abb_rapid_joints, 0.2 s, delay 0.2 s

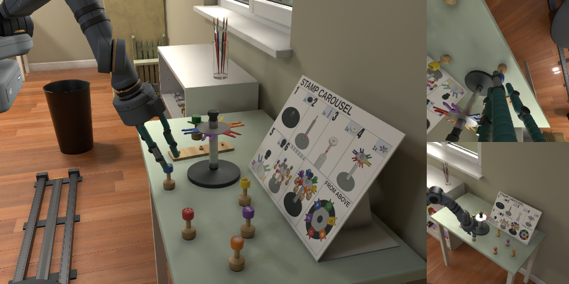R joints -53 103 54 92 32 34 -15, 522 -177 90, 36 6 -93, -92 -17 -36, 40. Torso joints 822. Camera 406 -1123 570, 23 88 -42, 97 -25 -1
MoveAbsJ [-52.5,103.3,54.2,92.2,32.2,33.5,-15.2], vmax, fine, tool0;
g_MoveTo 39.7;
Set_torso [822.5];

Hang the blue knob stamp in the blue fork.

MoveAbsJ [-53.5,104.1,57.6,90.6,35.1,31.8,-17.2], vmax, fine, tool0;
g_MoveTo 39.6;
